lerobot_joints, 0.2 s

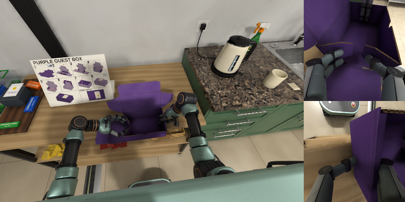R joints 9 -4 91 19 -99 -86, 466 -126 825, 0 38 -92, 0 92 38, 1, tips 0 -1 137, 12 17 147, -12 17 147. L joints 1 9 90 62 -81 8, 460 110 849, 17 -79 -59, -98 -21 0, 50, tips 0 34 145, 12 -33 146, -12 -33 146. Torso joints 780. Base. Head -7 54. Camera 125 -9 1532, 58 -7 -81, -12 -99 0
{"right_j1.pos": 8.7, "right_j2.pos": -3.6, "right_j3.pos": 91.2, "right_j4.pos": 19.3, "right_j5.pos": -99.0, "right_j6.pos": -86.4, "right_grip.pos": 1, "right_thumb_x.pos": 0.0, "right_thumb_y.pos": -1.0, "right_thumb_z.pos": 137.0, "right_index_x.pos": 11.5, "right_index_y.pos": 16.9, "right_index_z.pos": 146.5, "right_middle_x.pos": -11.5, "right_middle_y.pos": 17.3, "right_middle_z.pos": 146.6, "left_j1.pos": 0.6, "left_j2.pos": 9.3, "left_j3.pos": 90.4, "left_j4.pos": 62.1, "left_j5.pos": -80.8, "left_j6.pos": 7.9, "left_grip.pos": 39, "left_thumb_x.pos": 0.0, "left_thumb_y.pos": 33.7, "left_thumb_z.pos": 145.3, "left_index_x.pos": 11.5, "left_index_y.pos": -32.7, "left_index_z.pos": 146.3, "left_middle_x.pos": -11.5, "left_middle_y.pos": -33.1, "left_middle_z.pos": 146.3, "t1.pos": 779.9, "forward.pos": 0.0, "left.pos": 0.0, "turn_left.pos": 0.0, "pan.pos": -7.0, "tilt.pos": 54.0}

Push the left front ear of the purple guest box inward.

{"right_j1.pos": 8.7, "right_j2.pos": -3.6, "right_j3.pos": 91.1, "right_j4.pos": 19.3, "right_j5.pos": -98.9, "right_j6.pos": -86.4, "right_grip.pos": 0, "right_thumb_x.pos": 0.0, "right_thumb_y.pos": 8.9, "right_thumb_z.pos": 132.3, "right_index_x.pos": 11.5, "right_index_y.pos": -2.9, "right_index_z.pos": 138.0, "right_middle_x.pos": -11.5, "right_middle_y.pos": -1.9, "right_middle_z.pos": 138.5, "left_j1.pos": 3.9, "left_j2.pos": 13.9, "left_j3.pos": 87.4, "left_j4.pos": 65.7, "left_j5.pos": -86.6, "left_j6.pos": 4.4, "left_grip.pos": 40, "left_thumb_x.pos": 0.0, "left_thumb_y.pos": 34.0, "left_thumb_z.pos": 145.4, "left_index_x.pos": 11.5, "left_index_y.pos": -33.0, "left_index_z.pos": 146.4, "left_middle_x.pos": -11.5, "left_middle_y.pos": -33.5, "left_middle_z.pos": 146.3, "t1.pos": 779.9, "forward.pos": -0.2, "left.pos": -0.1, "turn_left.pos": 0.0, "pan.pos": -7.0, "tilt.pos": 54.0}
